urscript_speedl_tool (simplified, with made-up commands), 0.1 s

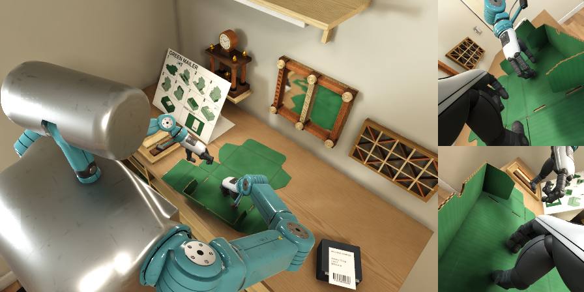R 45 983 649, 0 100 0, -57 0 82, 44, tips 16 14 124, 21 74 125, 4 74 125. L -69 929 780, 21 98 -3, -91 20 36, 30, tips 16 -16 107, 16 -78 107, 6 -43 74. Base. Camera 1000, 0 73 69, 100 0 0

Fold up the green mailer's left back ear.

right: speedl(in_tool([0.000, 0.000, 0.000, 0.00, 0.00, 0.00]), a=5)
right: rq_move(177)
right: set_thumb([0.000, 0.000, 0.000])
right: set_index([0.000, 0.000, 0.000])
right: set_middle([0.000, 0.000, 0.000])
left: speedl(in_tool([-0.180, 0.042, 0.110, -0.04, -0.15, -0.26]), a=5)
left: rq_move(176)
left: set_thumb([0.000, 0.000, 0.000])
left: set_index([0.000, 0.000, 0.000])
left: set_middle([0.000, 0.000, 0.000])
set_base([0.000, 0.000, 0.00])
